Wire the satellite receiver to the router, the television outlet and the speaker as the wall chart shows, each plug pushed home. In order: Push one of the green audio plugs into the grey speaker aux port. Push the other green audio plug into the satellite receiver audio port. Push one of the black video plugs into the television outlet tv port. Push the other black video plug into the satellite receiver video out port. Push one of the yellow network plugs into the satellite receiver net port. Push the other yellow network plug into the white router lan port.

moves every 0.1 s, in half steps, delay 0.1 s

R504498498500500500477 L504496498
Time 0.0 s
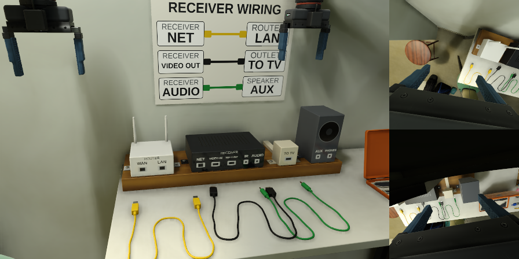C520 R578524448500600500597500523110e691487395 L426527394500600500597500523110e399499273

R505506486502500501500
R506522467506500502460
R509538450510500502460
R510550434515500503460e534514490
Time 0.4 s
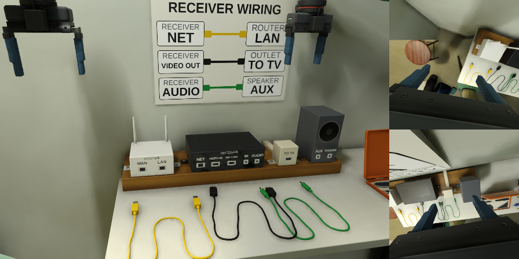C520 R578528444500600503597500523072e694488394 L426527394500600500597500523110e399499273

R510560431517498504477e538514488
R507564431517498504494 L501496498
R506568436517500504500
R505572440518500505500
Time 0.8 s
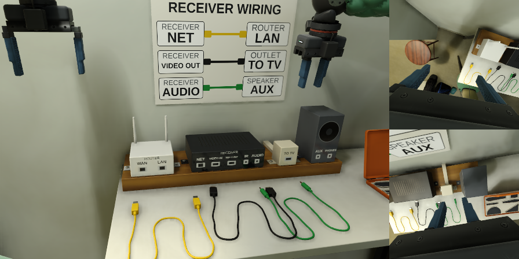C520 R580542429497599516597499524037e703490390 L426527393500600500597500523110e399499273

R506574443518498505500e520520499
R506576446518498505500e514518500
R503582453520498507500e507524507
R499586470520500507500e498530516
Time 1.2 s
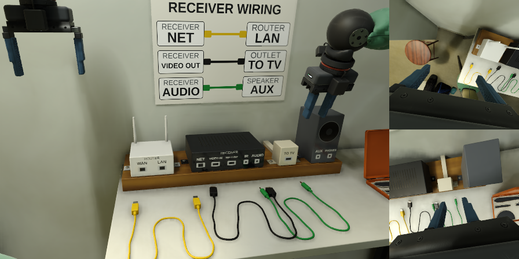C520 R580559417493595530597500525037e709494389 L426527394500600500597500523110e399499273

R499586477517500504500e491534523
R502586477510500502500e489536526
R502572477506498502500e487534525
R504550481e489524519
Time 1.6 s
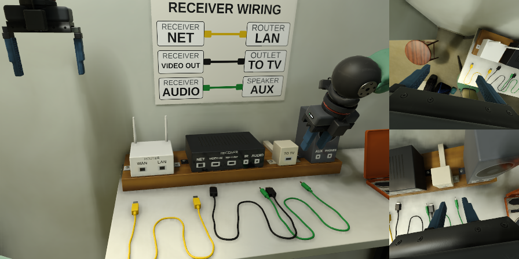C520 R580579412490591540597500525037e709501392 L426527394500600500597500523110e399499273

R503530485
R502510494
hold
hold
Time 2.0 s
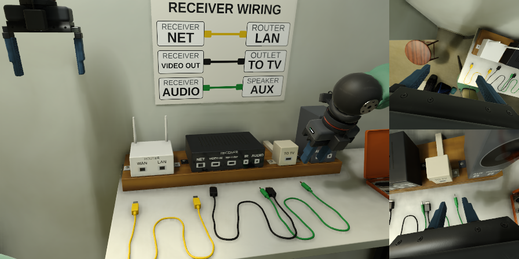C520 R580584410490591541597500525037e708504394 L426527394500600500597500523110e399499273

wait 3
R504496498
hold
R504496498
hold
hold
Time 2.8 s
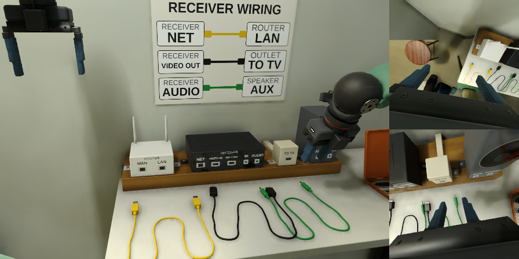C520 R580584410490591541597500525037e708504394 L426527394500600500597500523110e399499273

R501524498
R501552498502500501495
R500568500e483536525
R500568500500500500489e480534525
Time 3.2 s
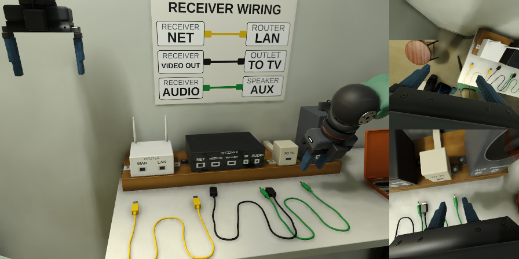C520 R580592410489590541597500525035e707507396 L426527394500600500597500523110e399499273

R501558498e484534523
R502544497e490528517
R502528497e494520513
R501512498e494512508
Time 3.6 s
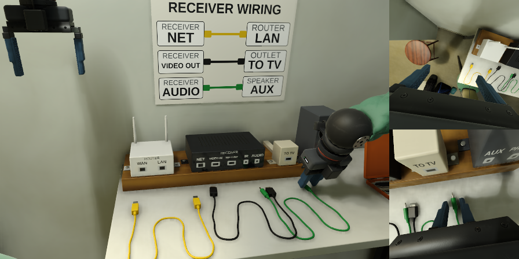C520 R580604410489591541597500525026e705513400 L426527394500600500597500523110e399499273

R501504498e495508507
Re497506505
hold
R503498500499500502473
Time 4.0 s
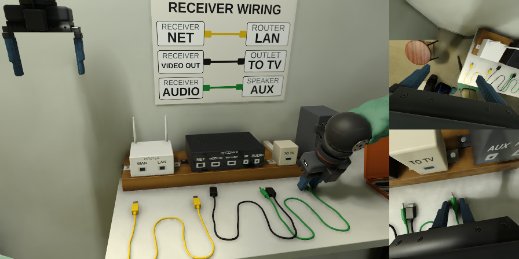C520 R580605410489591541597500525026e704515401 L426527394500600500597500523110e399499273

hold
hold
hold
hold
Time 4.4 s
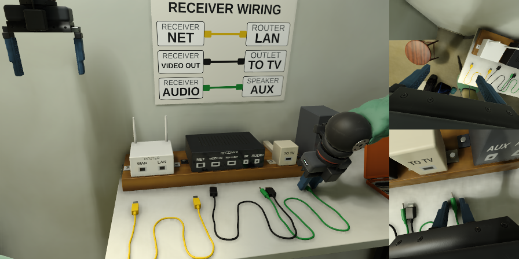C520 R580605410489591541597501525018e705515400 L426527394500600500597500523110e399499273

hold
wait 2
R507468497
R516440502500502500500
R538436515500508500500e537476468
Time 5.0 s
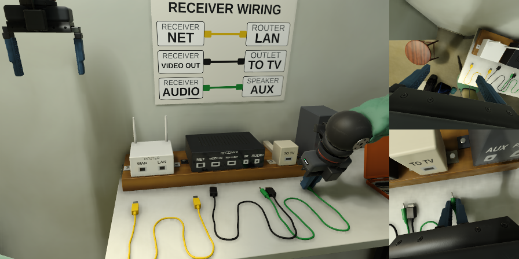C520 R580603410489591541597500525010e706514399 L426527394500600500597500523110e399499273

R559444531500512500500e553486459
R559464534500510500500e551500465
R548486526500508500500
R526496516
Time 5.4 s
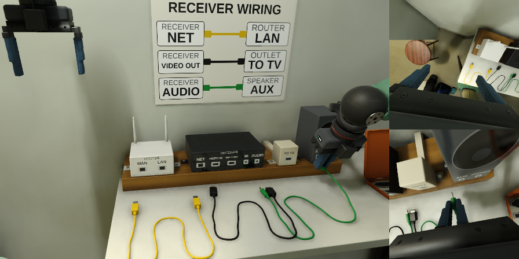C520 R590592416491591541598501519010e717510391 L426527393500600500597500523110e399499273

R508498506501502498500
hold
hold
R510496507
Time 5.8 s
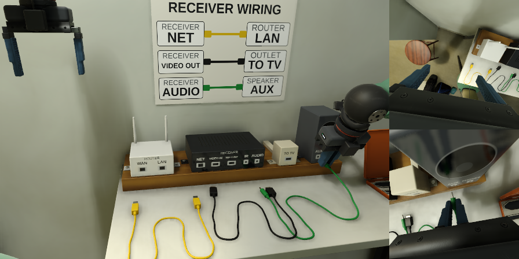C520 R593591418493591542599500517010e720511389 L426527394500600500597500523110e399499273

R516496516
R510498517
R501498516
R498498516
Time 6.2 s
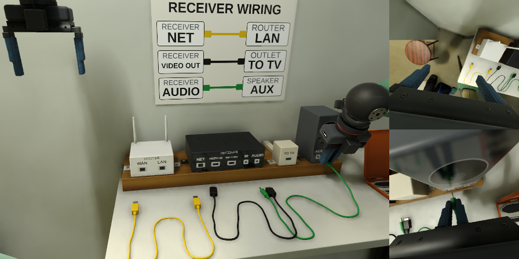C520 R595591421493591542599500517010e722512388 L426527394500600500597500523110e399499273

R497498518
R498496520502502501500
R499496522 L504496498
R500496517
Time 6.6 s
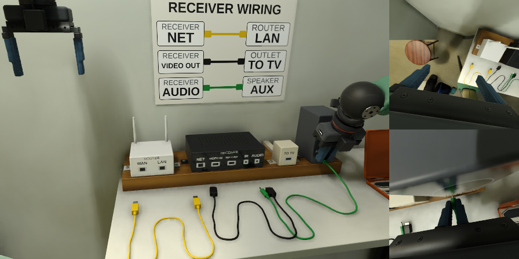C520 R594591424493591541599500516010e720512389 L426527393500600500597500523110e399499273

hold
hold
hold
R502496501
R503496495e494496501
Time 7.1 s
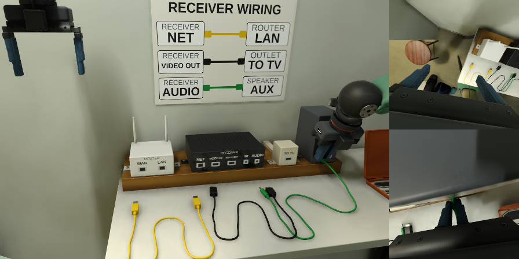C520 R594591425493591541599500516011e720513389 L426527393500600500597500523110e399499273

hold
R503496495
hold
hold
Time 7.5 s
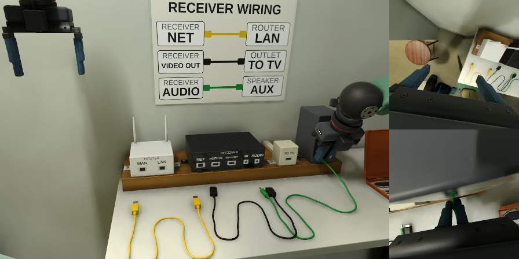C520 R594591425493590542599500516011e720512389 L426527394500600500597500523110e399499273

R503496495500500500524
hold
hold
hold
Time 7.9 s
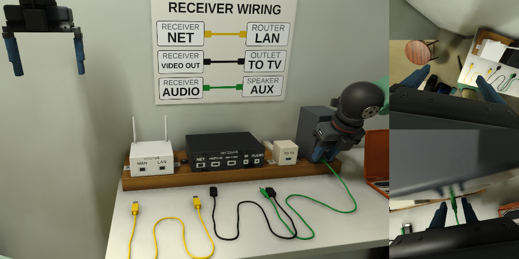C520 R594591425493590542599500516035e721512389 L426527393500600500597500523110e399499273

hold
hold
R502476484
R495456469
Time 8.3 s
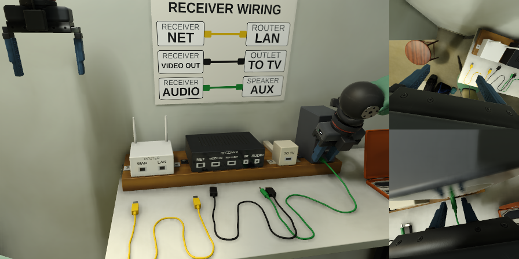C520 R594591425493591542599500516035e720512389 L426527394500600500597500523110e399499273

R464462460500496500500
R430482458500494500500e424470542
R414494459500494500500e407466549
R407498459500494500503e398472551
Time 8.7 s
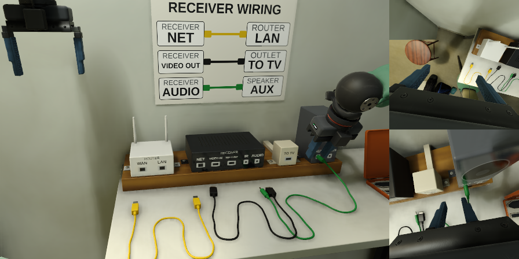C520 R584585416492590542598500519035e713506392 L426527393500600500597500523110e399499273

R407500459499492502500e395482548
R407498459499492502500e393484544
R414498459500494500500e394486540
R417500461500494500500e400490535
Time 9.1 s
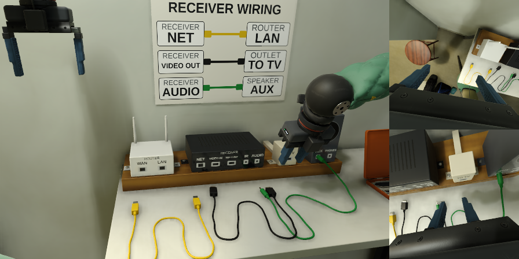C520 R563585407490591541597500524038e691500401 L426527394500600500597500523110e399499273

R435500471499494502500e422496524
R456498479
R479496488
R496496495502498501500
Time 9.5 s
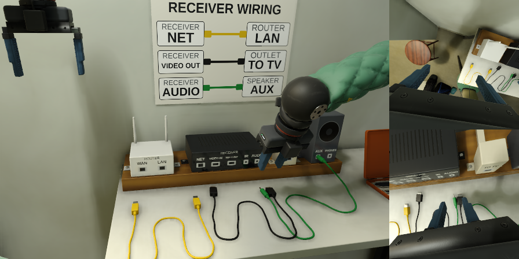C520 R549585402489591540596500527038e674497406 L426527394500600500597500523110e399499273

hold
hold
R492518511500502500500
R481538523500504500500
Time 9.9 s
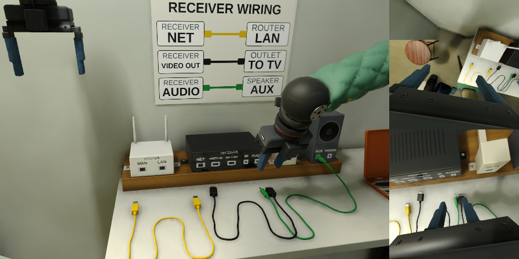C520 R549585402488590541596500528038e673497406 L426527393500600500597500523110e399499273

R476552527500504500500
R478558524500504500500
R487552515e469534520
R497540505e478526514
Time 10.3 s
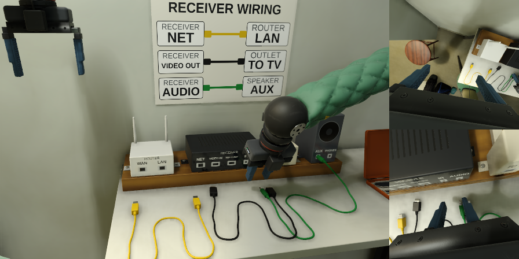C520 R544598408490591541597500524038e666504411 L426527394500600500597500523110e399499273

R500526500e488522511
R501516498e487518508
R501510498
R503506500
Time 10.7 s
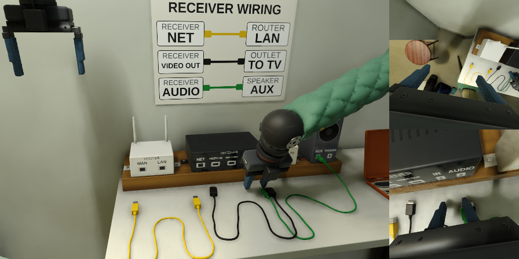C520 R543604408490591541597500524038e663507413 L426527393500600500597500523110e399499273

R509502501
R516500502
R519498501
R518496503
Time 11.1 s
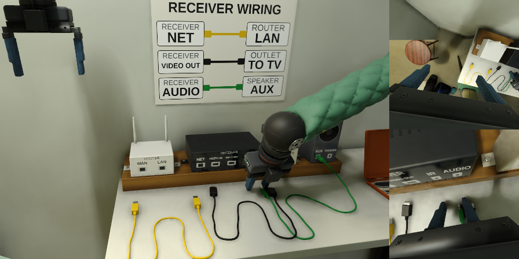C520 R545605408490591541597500524038e665508413 L426527394500600500597500523110e399499273

R512496501
R506498499
hold
hold
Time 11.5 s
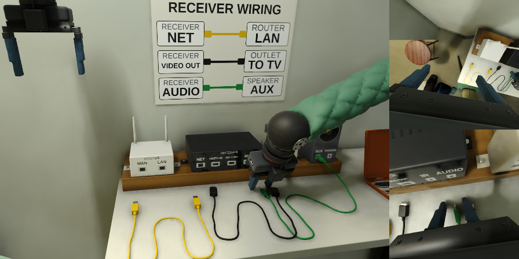C520 R547605409490591541597500525038e667508412 L426527394500600500597500523110e399499273

R495498497
R487498494
R493498485
R503498478
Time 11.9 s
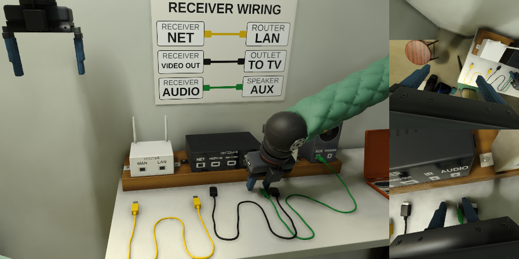C520 R545605408490591541597500524038e665509413 L426527394500600500597500523110e399499273

R513498475
R516498477
R515498482
R515500486
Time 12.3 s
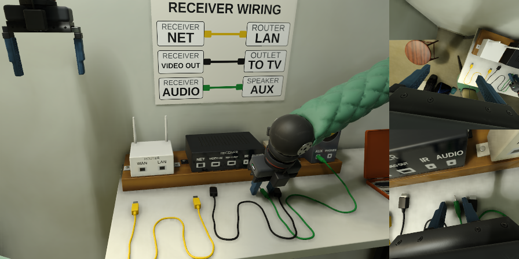C520 R548605403490591541597500524038e666508413 L426527394500600500597500523110e399499273

hold
R504498498
R502496497500500500462
hold
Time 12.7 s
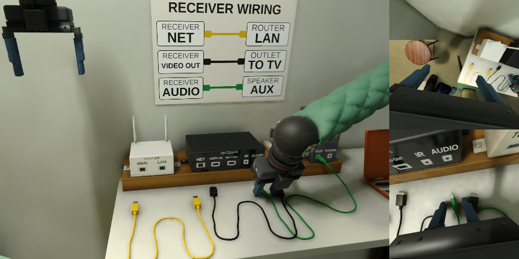C520 R549605402490591541597500524038e667509413 L426527394500600500597500523110e399499273

R503498500
R503498500e494500501
hold
hold
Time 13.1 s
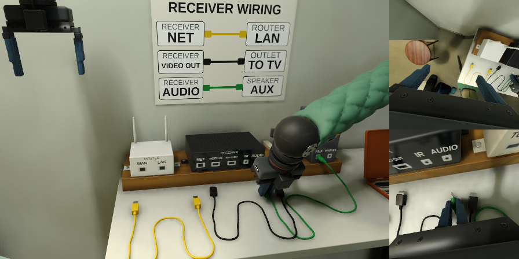C520 R549605402490591541597500524010e667508412 L426527394500600500597500523110e399499273

R502474497
R501450498500502500500
R496438512500506500500
R492440529500510500500
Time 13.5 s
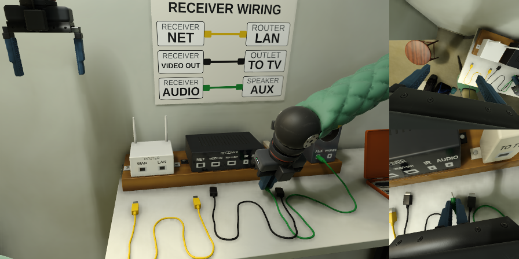C520 R549598402490591541597500523010e668505411 L426527394500600500597500523110e399499273

R490458535500510500500e493484495
R493480531500508500500e490494500
R496492519
R501494506502502501500
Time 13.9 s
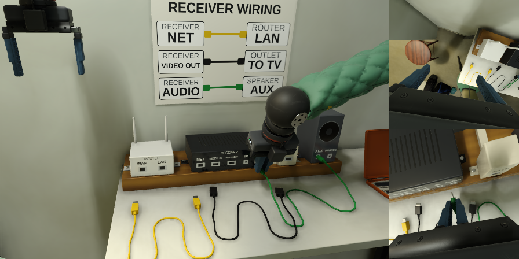C520 R546591409493591541599500517010e668500409 L426527394500600500597500523110e399499273

hold
hold
R509498509
R515498518
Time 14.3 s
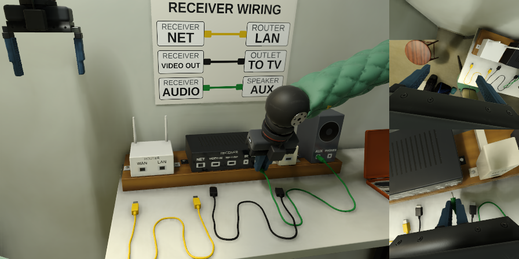C520 R547591410493590542599500516010e668500409 L426527393500600500597500523110e399499273

R511498520
R503498517
R498498516
R497496518
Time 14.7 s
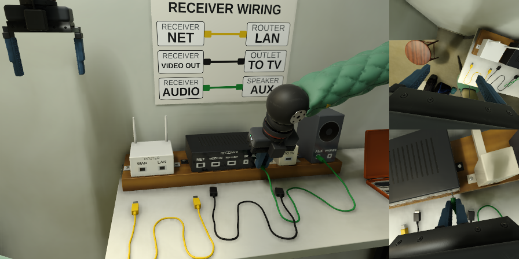C520 R548591414493591542599500516010e670501409 L426527394500600500597500523110e399499273

R498496523
R500498524
R501498520
R501498513
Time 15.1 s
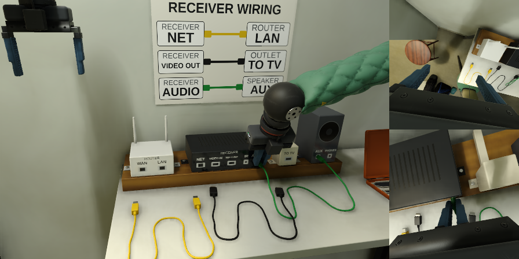C520 R547591417493591541599500517010e671503409 L426527393500600500597500523110e399499273

hold
hold
R502498504
R502498497
R503496495
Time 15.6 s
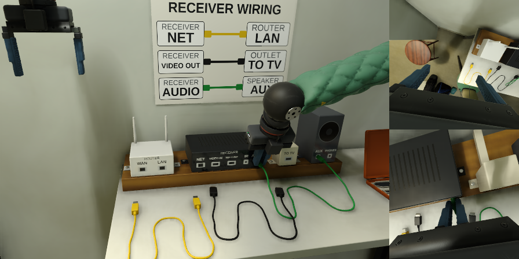C520 R547591417493591541599500517010e671503409 L426527394500600500597500523110e399499273

hold
hold
R503496495500502500525
hold
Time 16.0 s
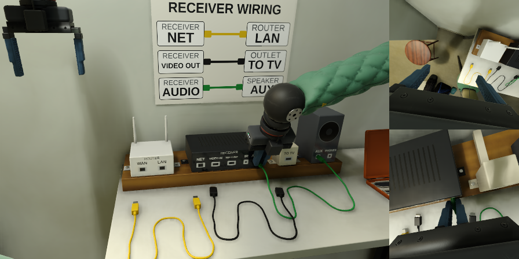C520 R547591417493590542599500517010e671503409 L426527394500600500597500523110e399499273

hold
hold
hold
hold
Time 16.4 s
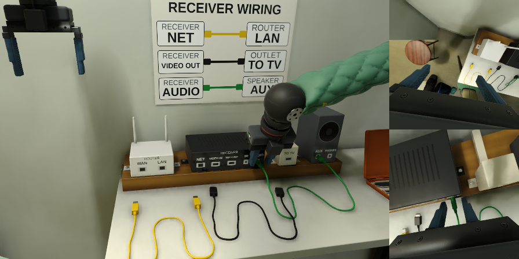C520 R548591417493591542599500516035e671502409 L426527393500600500597500523110e399499273

R504480488e497490498
R510462475500502500500e501478491
R524464463500510500500e504478491
R537478458500520500503
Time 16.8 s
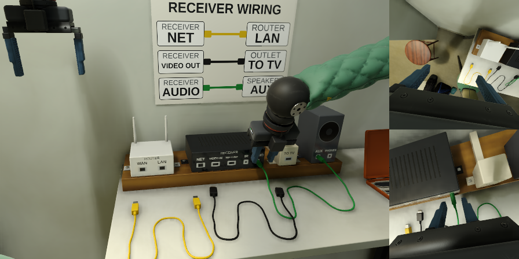C520 R549586413494591542599500514035e671499408 L426527394500600500597500523110e399499273

R543490460500526500500
R543498464500526500500
R533500474500520500500
R524500480500514500500
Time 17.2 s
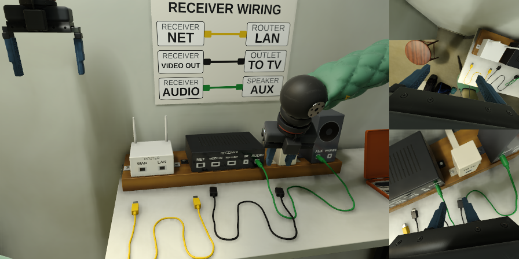C520 R557585405501590543600500496038e674496406 L426527394500600500597500523110e399499273

R512498489500508500500
R506498495
hold
hold
R501522498498500499493
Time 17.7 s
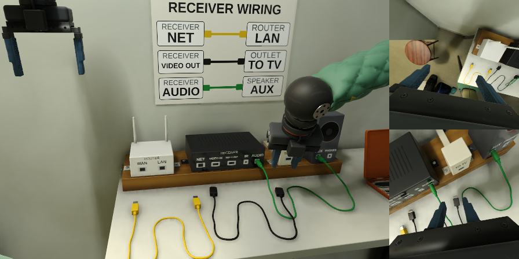C520 R560585403503590543600500491038e675495405 L426527394500600500597500523110e399499273

R500548497498500499488e477528518
R501562498e473536520
R501562498502502501493e475538522
R501554498e479536519
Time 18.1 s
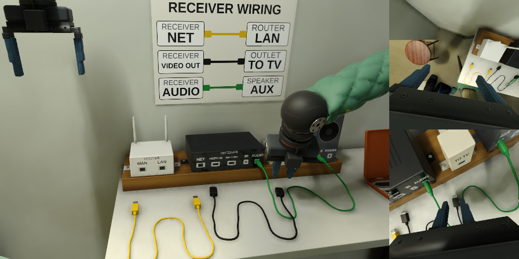C520 R559594403504591542600500491026e672500408 L426527394500600500597500523110e399499273

R500540497e481530516
R502526497
R502512497
R503502500
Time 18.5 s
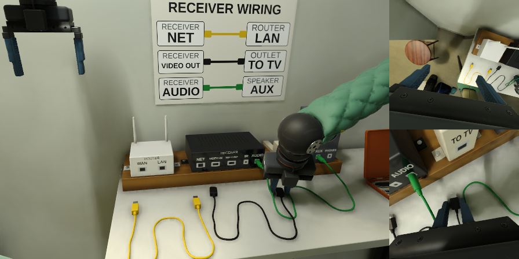C520 R559604403504591542600500490025e669505411 L426527394500600500597500523110e399499273

hold
R501498498
R501498498500500500474
hold
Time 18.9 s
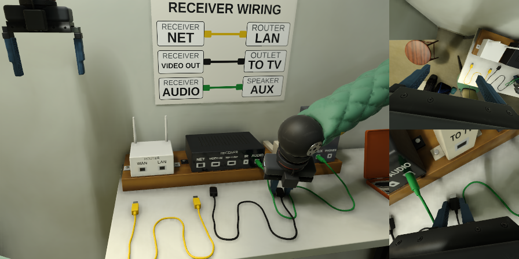C520 R559605403504591542600500490025e669506411 L426527394500600500597500523110e399499273

hold
hold
hold
hold
R504474498500498500500
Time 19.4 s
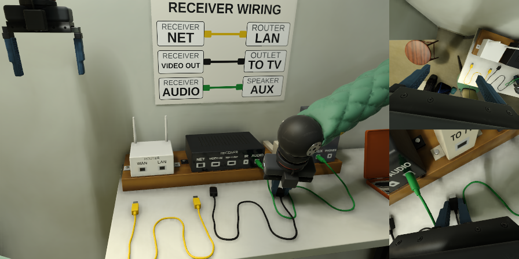C520 R559605403504591542600500490019e669506411 L426527394500600500597500523110e399499273

R509450501500496500500
R521440512500488500500
R534440529500480500500
R543458540499476502500e581498472
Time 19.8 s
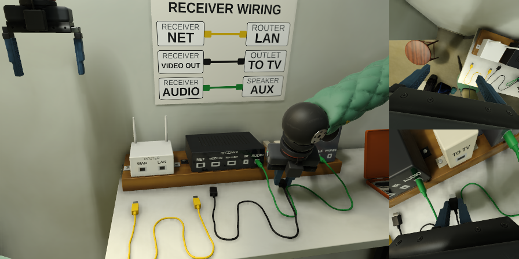C520 R561597404502591542600500495019e675502408 L426527394500600500597500523110e399499273

R545480544499474502500
R535492537500478500500
R524496524501486498500
R512496511
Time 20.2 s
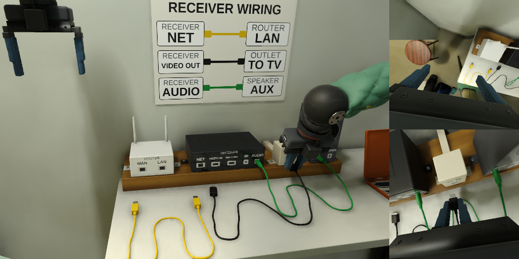C520 R569591413494591541599501513019e692503402 L426527393500600500597500523110e399499273

R504496501502498501500
hold
R503498500
R503498502
